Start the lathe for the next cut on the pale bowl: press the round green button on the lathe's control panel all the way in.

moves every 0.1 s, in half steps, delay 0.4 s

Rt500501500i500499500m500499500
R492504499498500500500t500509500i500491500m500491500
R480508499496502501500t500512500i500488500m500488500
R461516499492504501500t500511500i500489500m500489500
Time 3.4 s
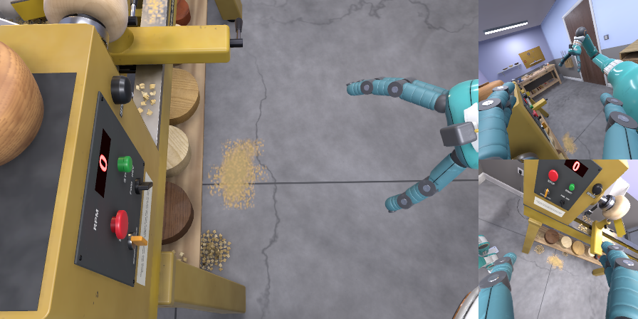C567 R542616302434573514472458586126t500425646i512574647m488574647e625629313 L471596212550508586577542452126t500575645i512426647m488426647e423663153

R445524499490506502500t500508499i500490499m500490499
R431528500486508502500t500507500i500489500m500489500
R418532498484510501500t500506500i500489500m500489500
R412536497484510501500t500506500i500488500m500488500
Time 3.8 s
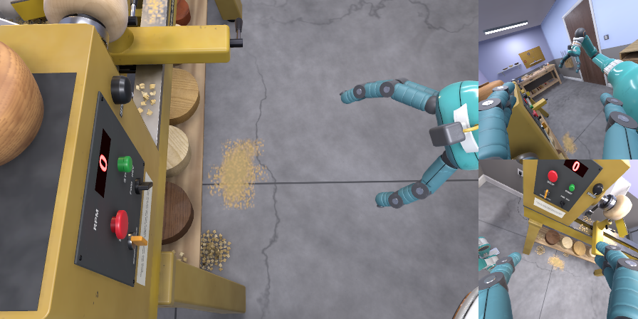C567 R538617302433574513473460588112t500435646i512564647m488564647e625629313 L471596212550508586577542452126t500575645i512426647m488426647e423663153

R413536499482510503500t500507500i500489500m500489500
R413536499483510505500t500508500i500489500m500489500
R413536499483508505500t500508500i500488500m500488500
R413536499482508503500t500509500i500488500m500488500
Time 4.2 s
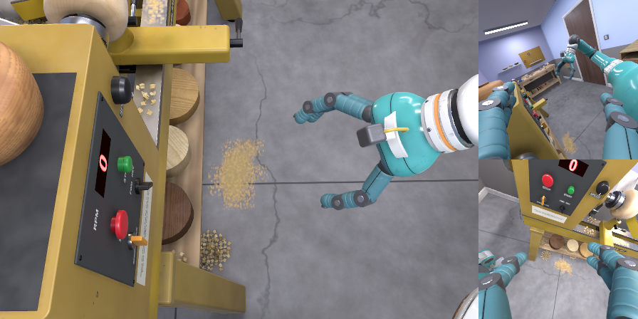C567 R522624302434575509479470593091t500443646i512551647m488551647e621623315 L471596212550508586577542452126t500575645i512426647m488426647e423663153

R413536499482510503500t500509500i500488500m500488500
R416534498484510503500t500509500i500495500m500495500
R425530499486508502500t500510500i500495500m500495500
R437526499489508504500t500512500e446476503
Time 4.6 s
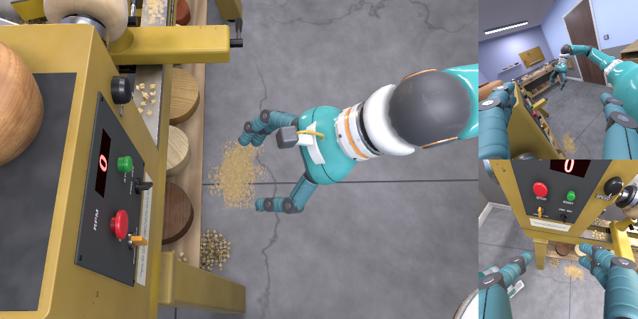C567 R503632301433574503486483597069t500452646i512538647m488538647e612612316 L471596212550508586577542452126t500575645i512426647m488426647e423663153

R449520499490506504500t500504499i500495499m500495499
R462514500492504501500t500514497i500487497m500487497
R474510500494502501500t500504499i500498499m500498499
R486506498t500512497i500494498m500494498
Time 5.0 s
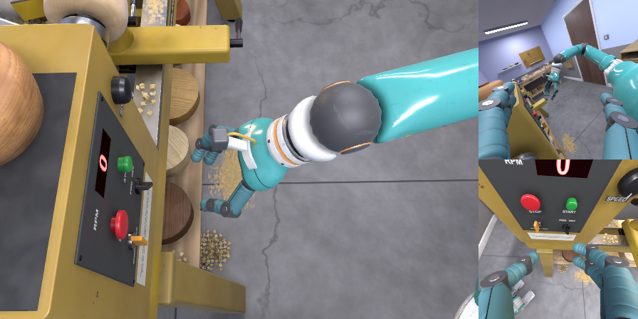C567 R485639301432574499493494600049t500463646i512530647m488530647e599601316 L471596212550508586577542452126t500575645i512426647m488426647e423663153

Rt500497501i500507501m500507501
hold
hold
R498500500
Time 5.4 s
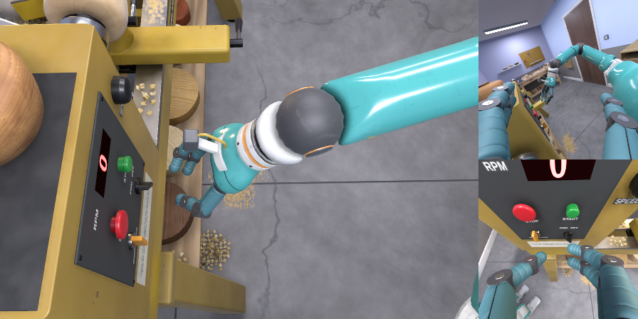C567 R478642300432573497495500600031t500474644i512522645m488522645e591598317 L471596212550508586577542452126t500575645i512426647m488426647e423663153

R488498502
R476498502
R466496502
R460496503
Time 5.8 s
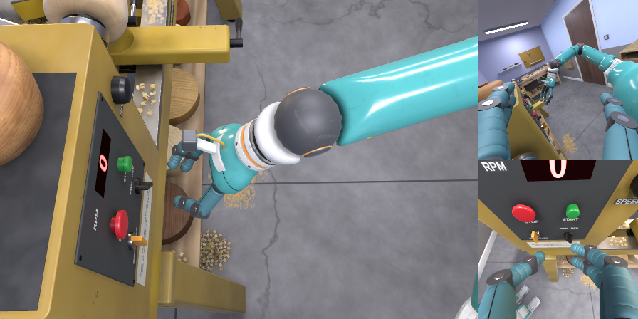C567 R477642300432573497495500600039t500471645i512527646m488527646e590598317 L471596212550508586577542452126t500575645i512426647m488426647e423663153

R462498500
R465498500
R472498501
R473500498
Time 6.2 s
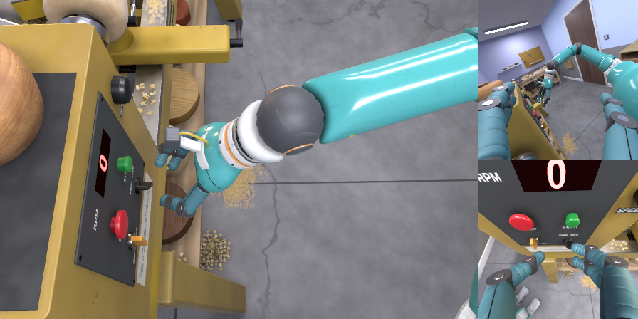C567 R471641301432573497495500600040t500471645i512528646m488528646e586596316 L471596212550508586577542452126t500575645i512426647m488426647e423663153

R475500496
R475500494
R468498491500500502500
R462498490i500500502
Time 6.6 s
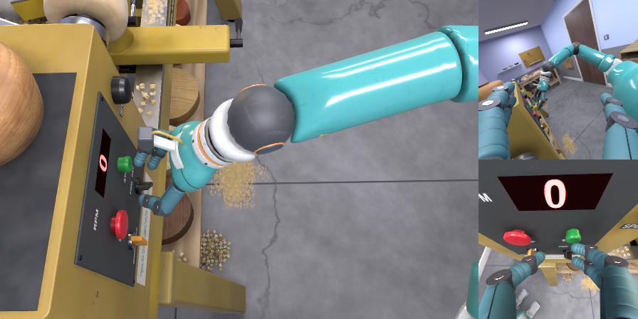C567 R464641301432573497495500600040t500471645i512528646m488528646e578594315 L471596212550508586577542452126t500575645i512426647m488426647e423663153

R461498488i500501504
hold
R463496488i500502506
hold
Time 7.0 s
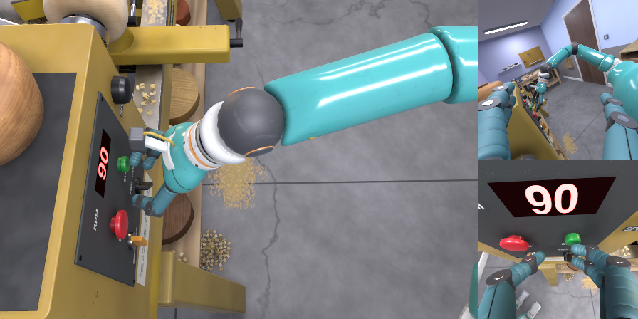C567 R463642301432574499499500600039t500471645i512527643m488528646e574593314 L472596212550508586577542452126t500575645i512426647m488426647e423663153

Ri500503506
Rt500497500i500507506m500503500
R482498489t500489501i500517506m500511501
R510498490t500481500i500530504m500519500
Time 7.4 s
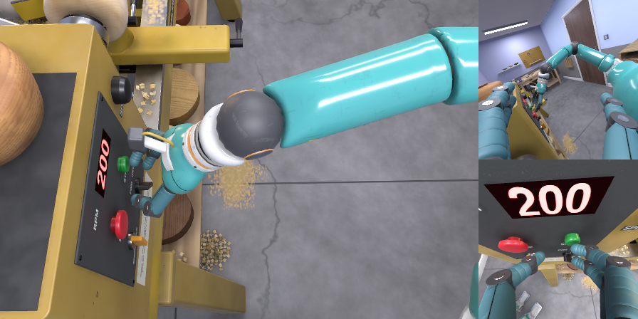C567 R462642301432574500500500600039t500471645i512527643m488528646e573592313 L472596212550508586577542452126t500575645i512426647m488426647e423663153

R538498498t500475500i500541499m500525500
R563500503t500476500i500547492m500528500
R578494503t500472500i500529495m500527500
R576490503t500482501i500511499m500517501
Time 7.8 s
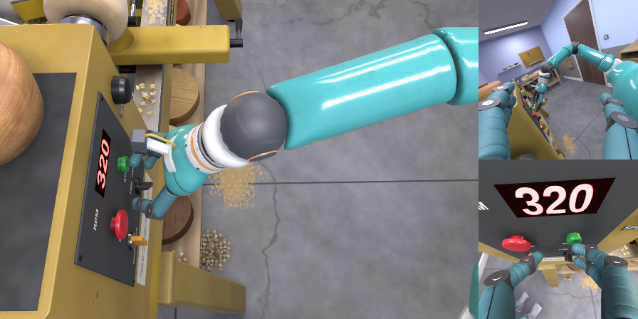C567 R463641300431573499499500600050t500465646i512531648m488534647e575592314 L472596212550508586577542452126t500575645i512426647m488426647e423663153

R565490501t500490500i500498502m500512499
R557490500t500495499i500494502
R547490502i500496501
R535492502
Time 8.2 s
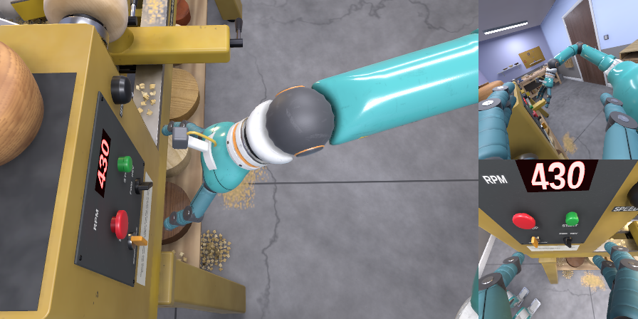C567 R477640300431572498496500600123t500433646i512580644m488566647e588596316 L471596212550508586577542452126t500575645i512426647m488426647e423663153

R518494501
R506498499
hold
hold
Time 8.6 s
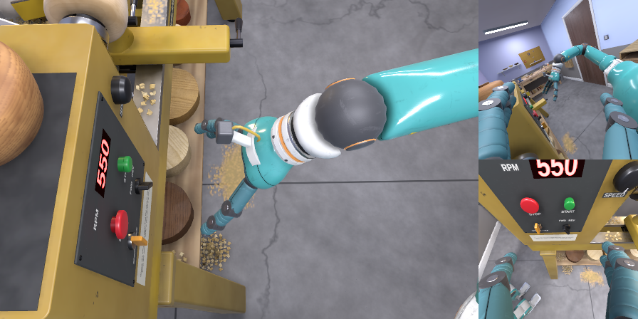C567 R489638301431572497496500600126t500425646i512574646m488574647e601602317 L471596212550508586577542452126t500575645i512426647m488426647e423663153

hold
hold
hold
hold
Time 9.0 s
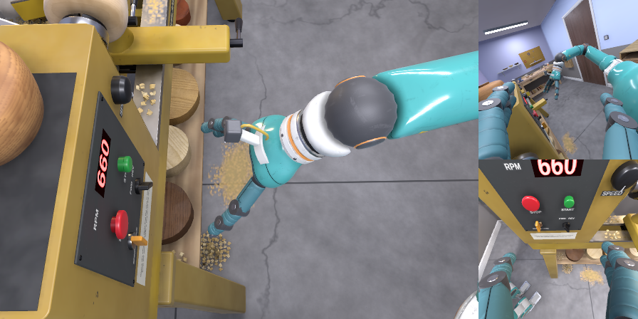C567 R490637301431573497496500600126t500425645i512574646m488574647e603604317 L471596212550508586577542452126t500575645i512426647m488426647e423663153

hold
hold
hold
hold
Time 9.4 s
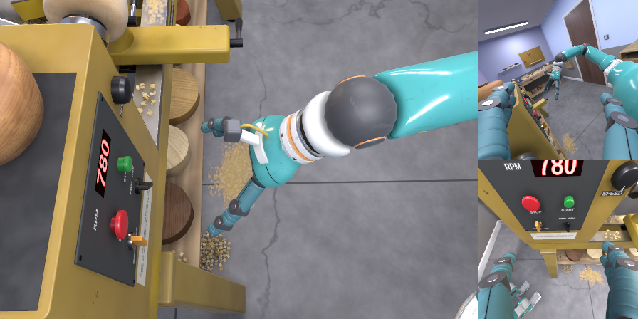C567 R490637301431573497496500600126t500425645i512574646m488574647e603604317 L471596212550508586577542452126t500575645i512426647m488426647e423663153

hold
hold
hold
hold
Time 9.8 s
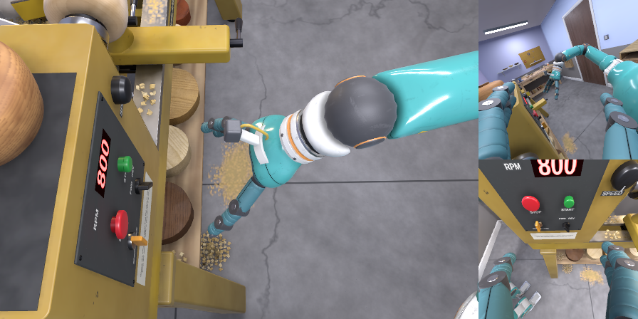C567 R490637301431573497496500600126t500425645i512574646m488574647e603604317 L471596212550508586577542452126t500575645i512426647m488426647e423663153

hold
hold
hold
hold
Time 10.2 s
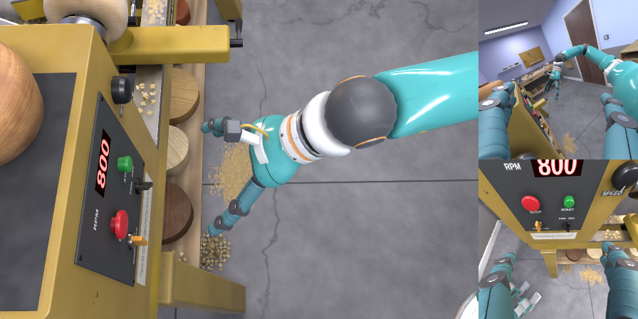C567 R490637301431573497496500600126t500425645i512574646m488574647e603604317 L471596212550508586577542452126t500575645i512426647m488426647e423663153

hold
hold
hold
hold
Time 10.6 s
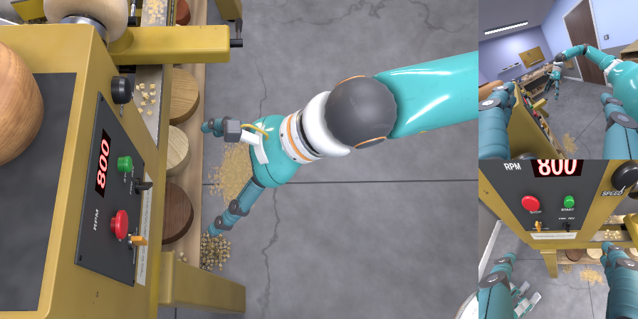C567 R490637301431573497496500600126t500425645i512574646m488574647e603604317 L471596212550508586577542452126t500575645i512426647m488426647e423663153

done
